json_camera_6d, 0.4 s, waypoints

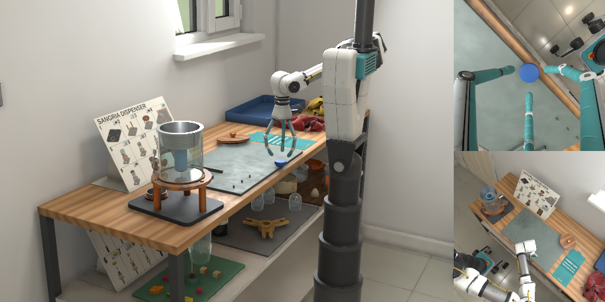R 220 5 2387, 1 95 32, -23 31 -92, 64, tips 0 -38 200, 33 19 200, -33 19 200. Base. Camera 846, -1 -95 -32
{"arm": {"position": [0.220, 0.005, 2.387], "rotation": [0.973, 0.066, -0.220, -0.229, 0.313, -0.922], "gripper": 0.064, "thumb": [0.000, -0.038, 0.200], "index": [0.033, 0.019, 0.200], "middle": [-0.033, 0.019, 0.200]}, "base": [0.000, 0.000, 0.000]}

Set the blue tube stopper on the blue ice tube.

{"arm": {"position": [0.220, 0.042, 2.399], "rotation": [0.974, 0.068, -0.218, -0.229, 0.313, -0.922], "gripper": 0.064, "thumb": [0.000, -0.039, 0.200], "index": [0.034, 0.019, 0.200], "middle": [-0.034, 0.019, 0.200]}, "base": [0.000, 0.000, 0.000]}
